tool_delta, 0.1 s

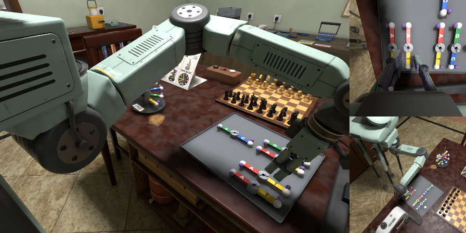R 273 379 330, -17 97 19, 75 0 66, 29. Base. Camera 461, 0 56 83, 100 -1 0

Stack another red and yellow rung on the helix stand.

R490502500499499500500 B500500500
